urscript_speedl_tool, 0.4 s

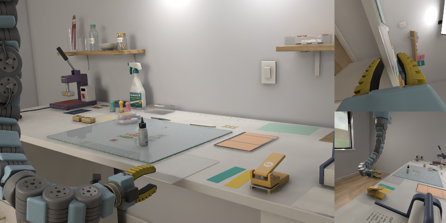R -64 384 1023, 67 0 74, 0 -100 0, 38. Base. Camera 389, -1 19 98, 100 5 0

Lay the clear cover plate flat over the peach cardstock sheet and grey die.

speedl(in_tool([0.016, -0.007, 0.037, 0.00, -0.02, 0.00]), a=5)
rq_move(152)
set_base([0.000, 0.000, 0.000])
